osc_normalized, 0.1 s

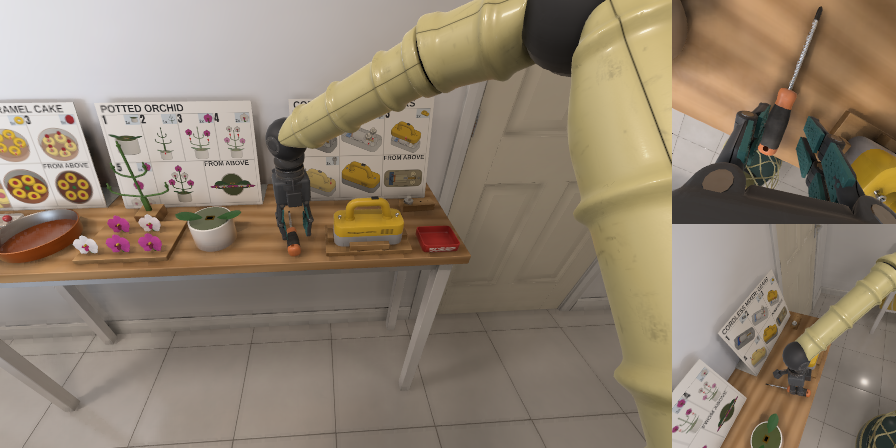R 693 207 55, 0 1 -100, 42 -91 -1, 47. Camera 136 14 514, 78 12 -61, 16 -99 0

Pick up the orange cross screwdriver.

[0.020, -0.090, 0.093, 0.001, -0.002, 0.179, 0.15]
